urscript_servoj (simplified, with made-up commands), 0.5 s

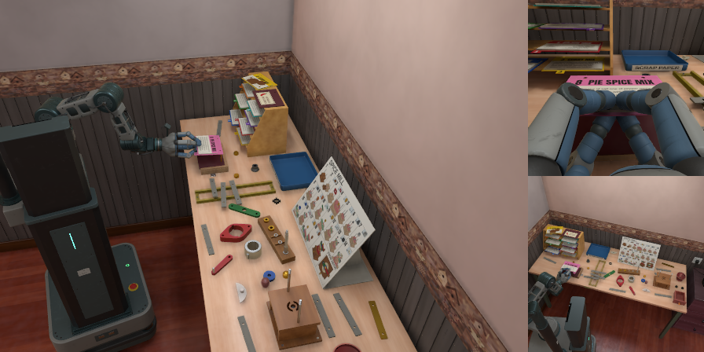R joints 16 102 63 112 -48 -73 86, 55 -594 99, -26 -96 -11, -68 26 -69, 7, tips 0 -13 156, 13 0 156, 0 13 156, -13 0 156. Torso joints 587. Base. Camera -1553 -171 1184, 72 -34 -61, -42 -91 1
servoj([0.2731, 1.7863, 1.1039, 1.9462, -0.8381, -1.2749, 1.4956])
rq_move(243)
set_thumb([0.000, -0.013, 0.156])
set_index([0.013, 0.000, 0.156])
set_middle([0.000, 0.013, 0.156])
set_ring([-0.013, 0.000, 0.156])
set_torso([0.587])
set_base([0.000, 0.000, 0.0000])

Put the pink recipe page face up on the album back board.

servoj([0.2403, 1.8255, 1.1366, 1.9028, -0.8450, -1.2553, 1.4902])
rq_move(255)
set_thumb([0.001, 0.008, 0.143])
set_index([-0.019, -0.005, 0.131])
set_middle([0.003, -0.008, 0.144])
set_ring([0.011, -0.005, 0.141])
set_base([0.000, 0.000, 0.0003])
